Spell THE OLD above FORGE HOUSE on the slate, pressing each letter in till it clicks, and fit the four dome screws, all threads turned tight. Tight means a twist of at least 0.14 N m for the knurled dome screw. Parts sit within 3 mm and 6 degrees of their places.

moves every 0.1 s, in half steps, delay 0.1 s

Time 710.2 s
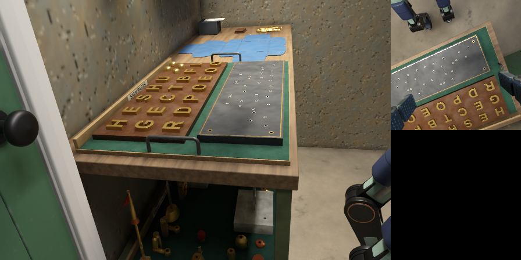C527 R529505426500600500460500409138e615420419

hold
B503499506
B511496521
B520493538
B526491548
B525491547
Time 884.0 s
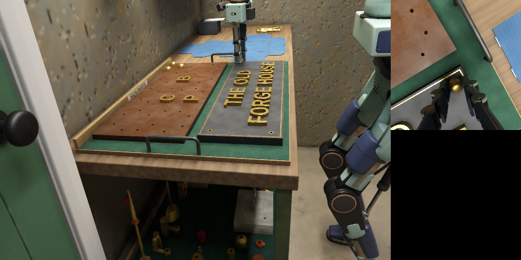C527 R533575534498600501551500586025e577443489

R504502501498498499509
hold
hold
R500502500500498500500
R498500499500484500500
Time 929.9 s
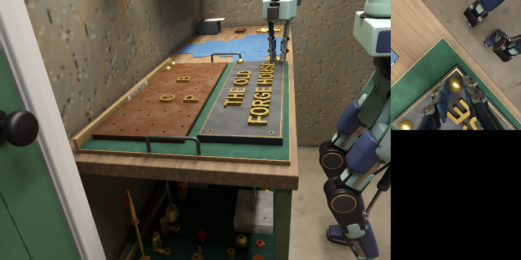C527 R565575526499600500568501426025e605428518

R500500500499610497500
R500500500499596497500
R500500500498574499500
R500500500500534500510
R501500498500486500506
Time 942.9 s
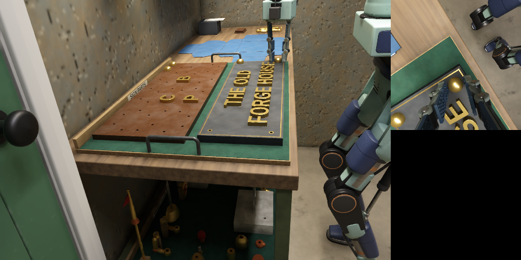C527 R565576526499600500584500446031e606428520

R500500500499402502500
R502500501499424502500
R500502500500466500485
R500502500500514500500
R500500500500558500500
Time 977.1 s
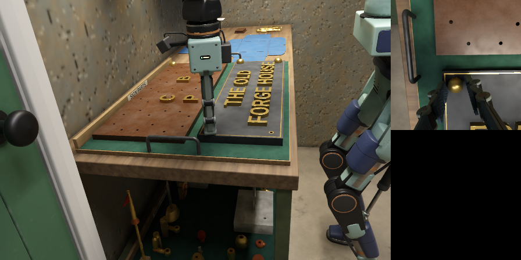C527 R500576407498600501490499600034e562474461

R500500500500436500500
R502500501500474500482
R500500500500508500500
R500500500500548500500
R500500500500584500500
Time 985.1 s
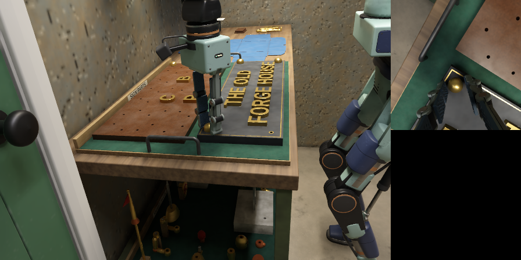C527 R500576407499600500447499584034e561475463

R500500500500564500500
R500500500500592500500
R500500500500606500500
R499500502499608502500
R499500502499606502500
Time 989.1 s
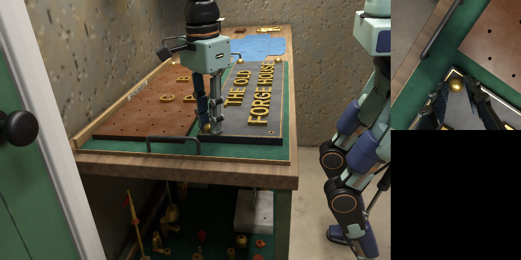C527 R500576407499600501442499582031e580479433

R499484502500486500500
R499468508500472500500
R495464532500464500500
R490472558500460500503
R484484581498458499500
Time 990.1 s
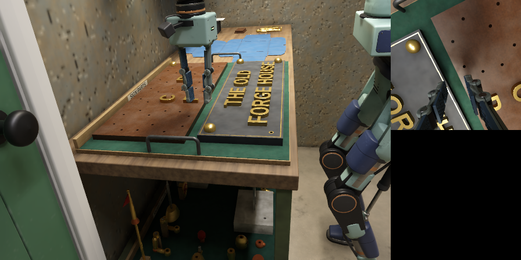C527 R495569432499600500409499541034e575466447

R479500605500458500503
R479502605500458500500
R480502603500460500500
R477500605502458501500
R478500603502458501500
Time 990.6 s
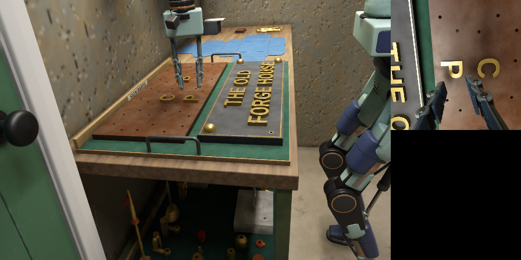C527 R489569461499600499400499503037e569462462

R478500603501460498500
R478500603501460498500
R479502607500458500503
R480502603499458502500
R479502605500458500500
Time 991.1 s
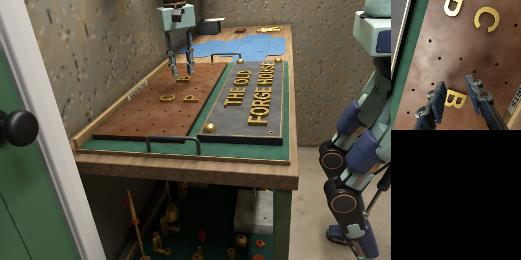C527 R482569493500600500408500461040e562464479

R480502603500460500500
R477502606500458500500
R479502607500458500500
R478502603501460503500
R477500605501460503500
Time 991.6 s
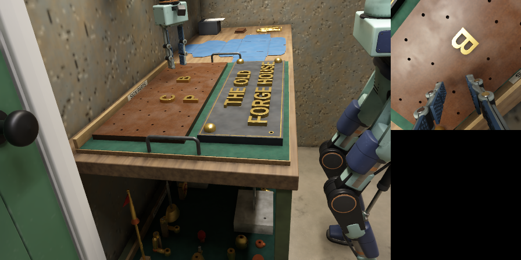C527 R477570521500600500430500429040e556471498

R479500599500460500500
R482502591500458500500
R486504576502458501500
R489506554501464503500
R491508531499474502500
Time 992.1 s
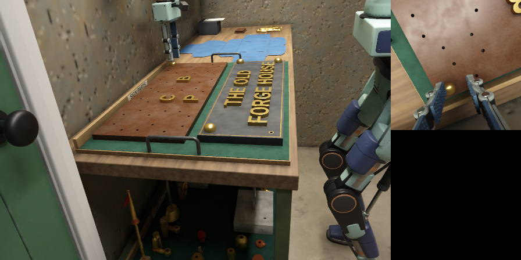C527 R472570545500600500459500409040e553486517

R495506515500486500500
hold
hold
hold
hold
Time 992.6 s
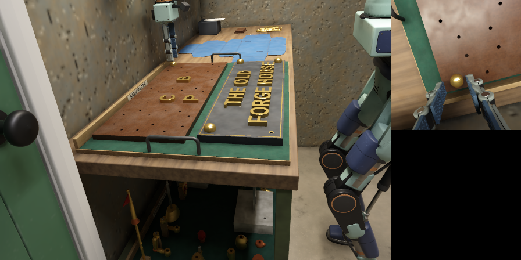C527 R471571551500600500474500403040e553492521

R498508499
R499516497
R501522498
R501520498
R500516500
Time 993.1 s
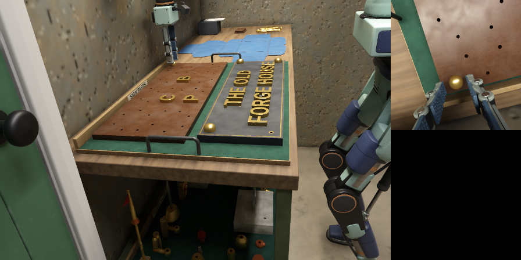C527 R471574551500600500474500403040e552493520

R500514500500500500496
hold
hold
hold
R500500500500500500480
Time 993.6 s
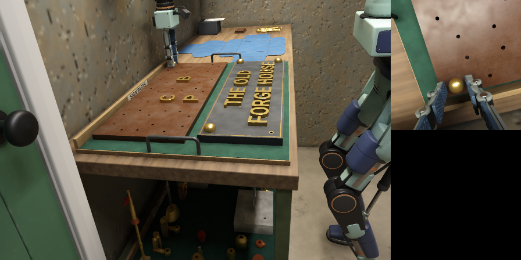C527 R471577551500600500474500403036e552494520

hold
hold
hold
hold
hold
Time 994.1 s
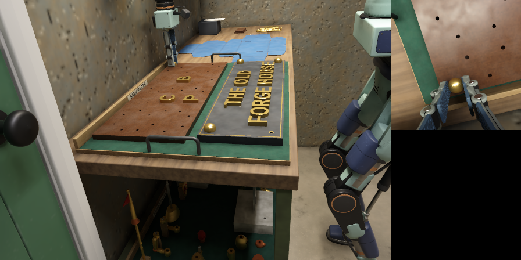C527 R471577551500600500474500403025e552494520

R500498500
R500490500
R501480498502496501500
R503464491500478500500
R507452479500460500500
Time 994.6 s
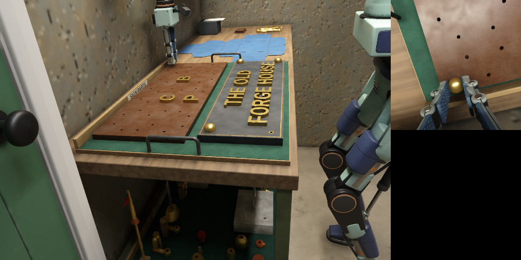C527 R471574551500600501477501403025e552492520

R520462450500450500500e513418458
R533482418500450500500
R540494400501448498500
R542498400501448498500
R541502402499450497500
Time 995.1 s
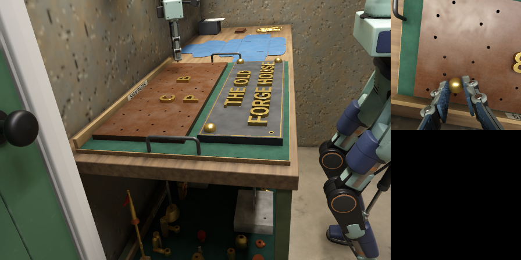C527 R478567532499600501524501403025e557471509

R542500400499450497500
R540500400499448497500
R539500402498450499500
R539500402498450499500
R542500400501448498500
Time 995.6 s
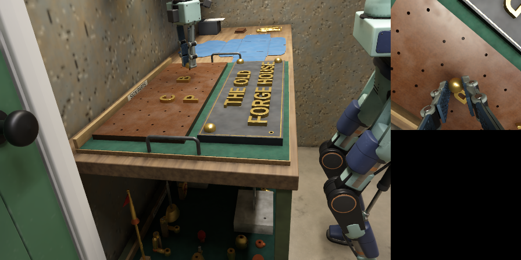C527 R489568505499600500566501425025e565456497

R539500403501450498500
R539502402500450500500
R539500402498450499500
R540500400499450497500
R539500403501450498500
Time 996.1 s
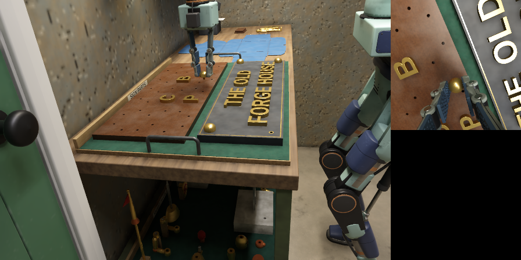C527 R499568481499600501592501461025e571449489

R539502402500450500500e516488461
R541500398498448499500
R541500402498450499500
R539502403500450500500
R539500402500450500500
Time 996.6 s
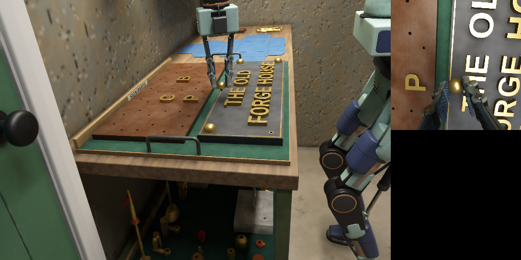C527 R511568451500600501599500512025e575446479

R540500400500450500500
R540500400500448500500
R539502402498450499500
R540502400498450499500
R539500403500450500500
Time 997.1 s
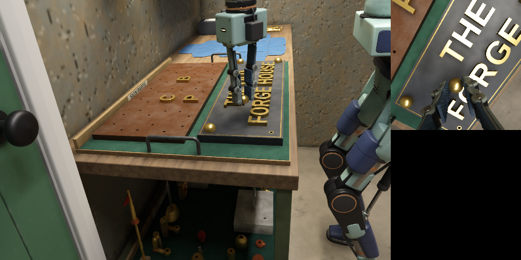C527 R522569424499600501582500557025e577448470

R538500405500450500500
R532502416500450500500
R527504431498450499500
R519508454498458499500
R512512472497466501500
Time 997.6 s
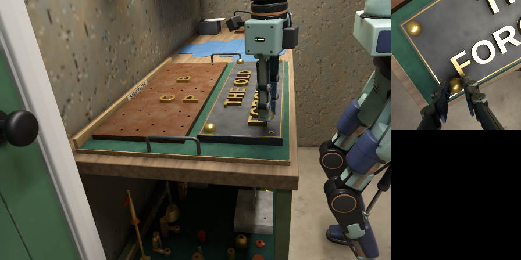C527 R531569401499600501547499588025e577453460

R505508487497480501500
R501504496
hold
hold
hold
R500506500503502499500
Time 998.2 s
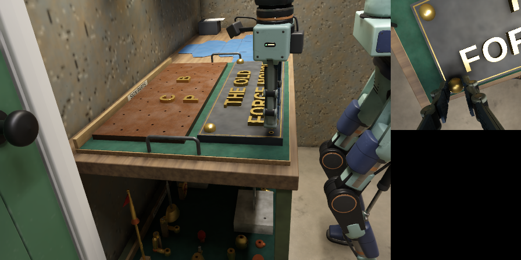C527 R532571399499600500536501593025e576454459

R498514499501504498500
R499516497
R500514500
R502512501
R500512500500504500500
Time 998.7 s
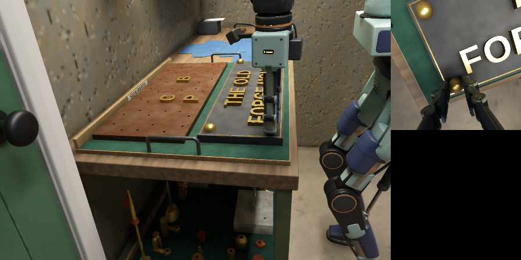C527 R532575399499600500537500593025e575456458

R500506500500520500500
R500506500500542500500e512498483
R500506500500574500500
R500506500500598500500
R500506500500610500500
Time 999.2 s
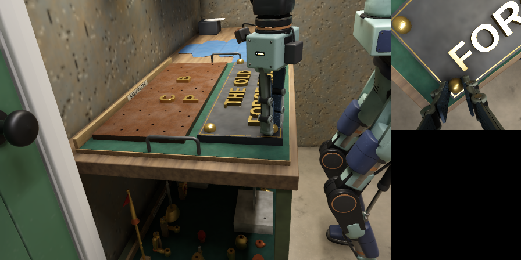C527 R532575399499600500564500577025e577456455

R500506500500610500500
R500506500500612500500
R500506500502614501500
R500506500502614501500
R500506500501606503500
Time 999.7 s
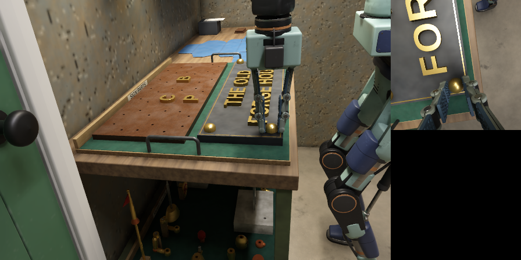C527 R532575399500600500597500474025e583455449

R500506500501586503500
R499506502501562503500
R499506502501534503500
hold
hold
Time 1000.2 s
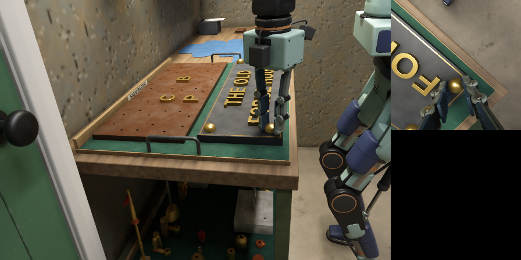C527 R532575398500600500566500425025e587455445

R500506500502500501510
R500506500502500501506
hold
hold
R499498502500496500500
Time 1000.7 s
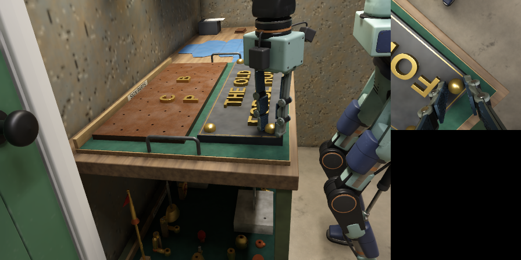C527 R532576398500600501566501425031e587456444

R500498500500478500500
R500496500500456500500e497496508
R500496500500428500500
R499500502500402500500
R500502500501392498500
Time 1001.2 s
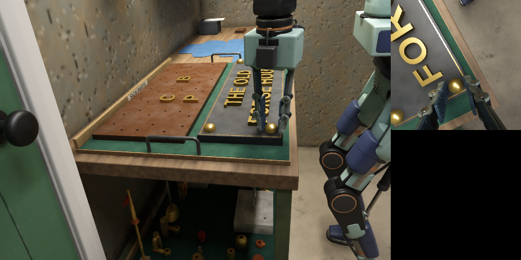C527 R532575399499600501587501451031e586455446

R500500500501390498500
R500500500498390499500
R500502500498390499500
R500500500501390498500e480506520
R499500497501396498500
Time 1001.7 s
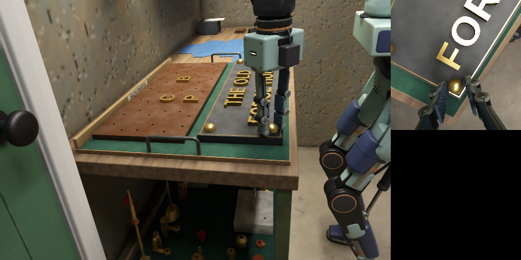C527 R532576399499600500581500558031e579455454

R501500498500414500500
R499502502500444500485
R500500500500490500500
R500500500500536500500
R500500500500574500500
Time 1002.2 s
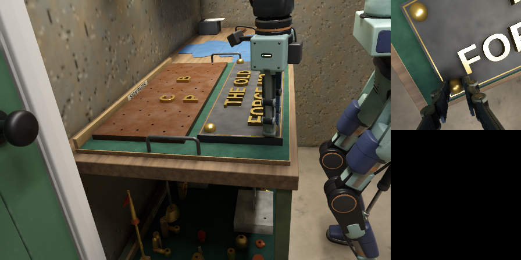C527 R531576399499600501543500591026e575457457

R502500501500598500500
R502500501499610502500
R502500501499610502500
R502498501499612502500
R502498501501610503500
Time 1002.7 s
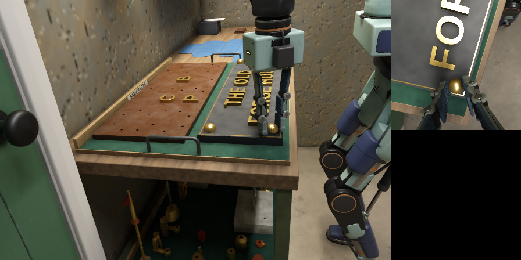C527 R532576399500600500597500524025e580455452

R502498501501610503500e530498468
R500498500501606503500
R500498500501584503500
R500498500501556503510
R500498500501510503506
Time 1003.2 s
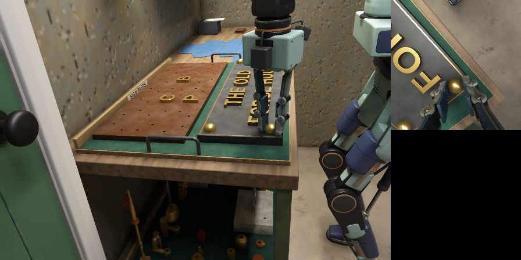C527 R532575399500600500572500431025e586455445

R500498500502464501500
R500500500500426500500
R499502502500402500500
R499500502500390500500
R500500500501392498500e480502520
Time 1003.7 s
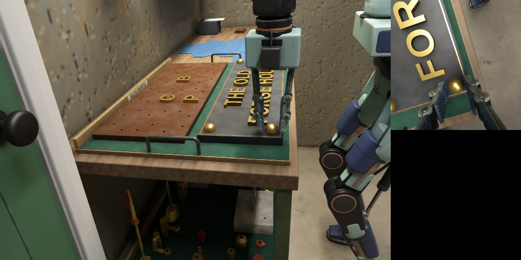C527 R532575399499600501598501478031e584455448

R500502500501390498500
R501502498500388500500
R500500500500390500500
R500500500501396498500
R500500500501416498500
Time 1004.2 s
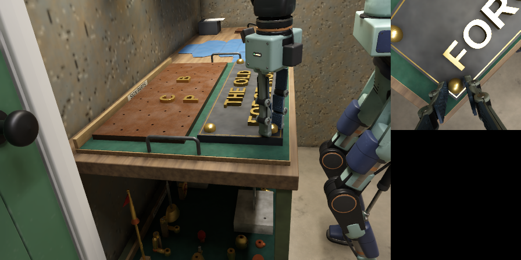C527 R532576399499600501568500573031e578456454

R498500499498442499485
R500500500498490499500
R500502500500536500500
R500502500500574500500
R500500500500600500500
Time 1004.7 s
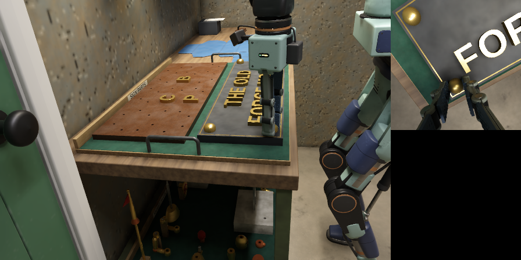C527 R531575399500600500551500586026e576457457

R502500501502608501500
R502500501501610503500e530492468
R502500501502610501500
R502500501502610501500
R502500501501610503500
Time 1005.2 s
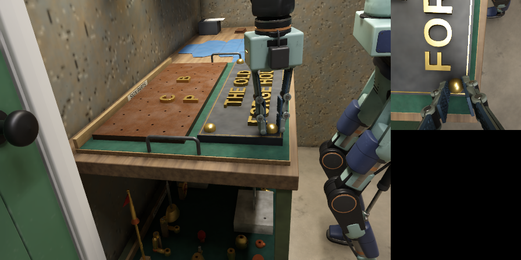C527 R532575399500600500600500493025e582455450

R502500501501606503500
R500498500501586503500
R500498500502556501510
R500498500502510501506
R500498500501466503500
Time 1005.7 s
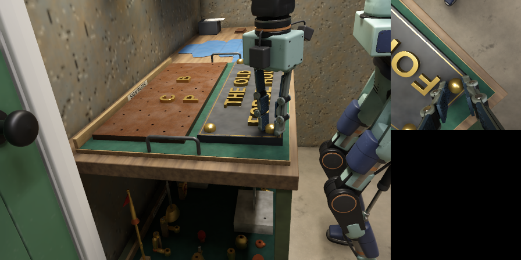C527 R532575398500600500569500427029e587455445

R500500500500426500500e492498512
R499502502500400500500
R500502500500390500500
R500500500500392500500
R500500500501390498500
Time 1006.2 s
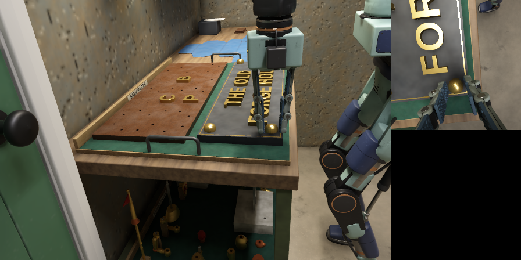C527 R532575399499600500600501499031e583455449

R500502500501390498500
R498502499500392500500
R500500500500396500500
R500500500500412500500
R500500500501442498485
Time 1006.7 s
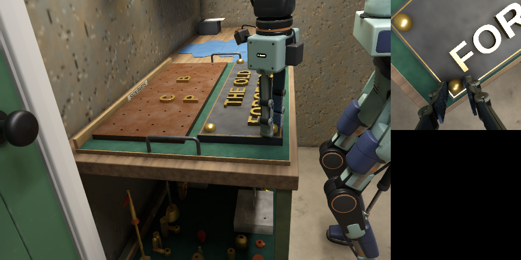C527 R532576399499600501555500584031e577456456

R500500500501490498500
R500500500500536500500
R500500500499574502500e522492480
R500500500499598502500
R500500500499608502500
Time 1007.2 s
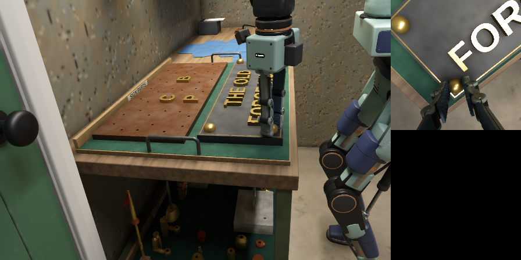C527 R532576399499600501572500570025e577457455

R500500500499610502500
R502500501499610502500
R502498501499610502500
R502498501501610503500
R502498501501608503500
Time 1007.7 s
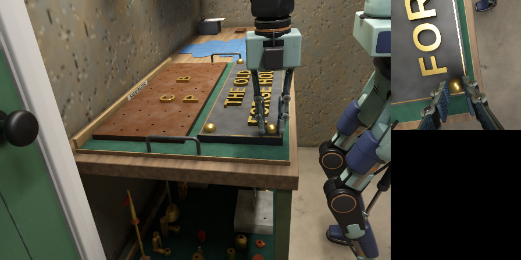C527 R532576398500600500596500474025e583455449

R502498501501586503500e527498473
R502498501501562503500
R502498501501534503500
hold
hold
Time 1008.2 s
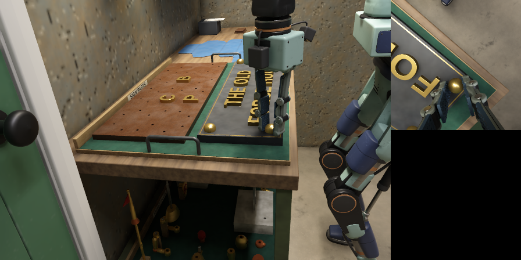C527 R532576398500600500565500424025e588455444

R502498501502498501510
R502498501502498501506
hold
hold
R497500501500496500500
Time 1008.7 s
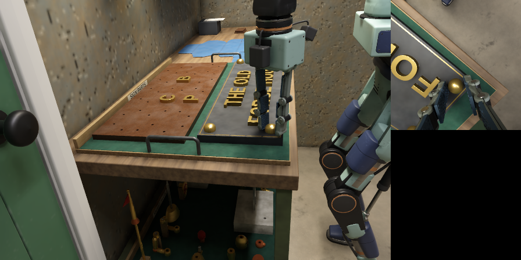C527 R532575399499600500565501424031e588455444

R498502499500478500500
R500502500500454500500
R500502500500424500500
R500500500500402500500
R500500500501394498500
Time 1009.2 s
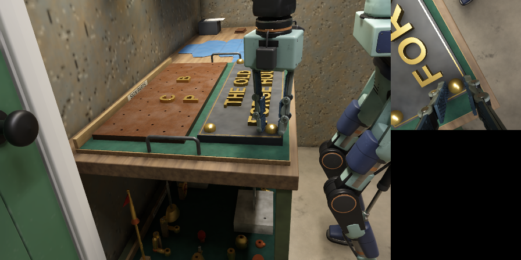C527 R532576399499600500591501459031e586455446

R500500500501390498500
R500500500500390500500
R500500500500392500500
R500500500500388500500e480504520
R500500500501394498500
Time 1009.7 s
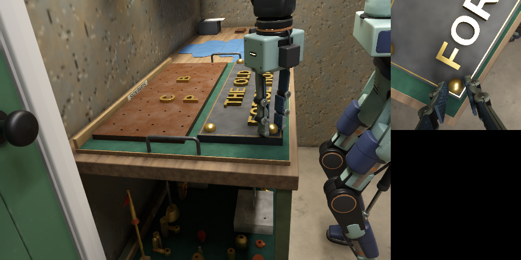C527 R532576399499600501582500557031e579456453

R500500500501414498500
R498500499500444500485
R500500500500488500500
R502500501500536500500
R502500501500574500500
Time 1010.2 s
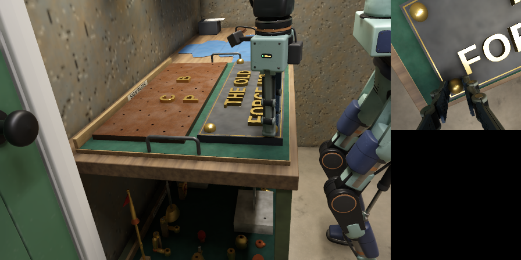C527 R531576399499600501546500589026e575457457

R502500501500598500500
R502500501499610502500
R502500501499610502500
R500500500499612502500
R500500500499612502500e530496468
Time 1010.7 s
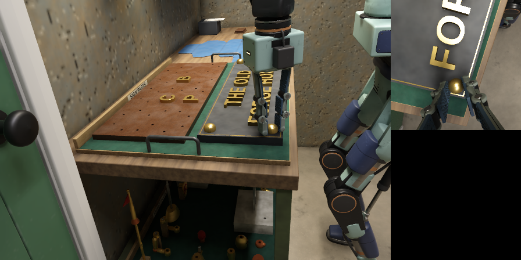C527 R531576399500600501597500526025e580456452

R500500500499610502500
R500500500501606503500
R500500500501586503500
R500500500501558503510
R500500500501510503506
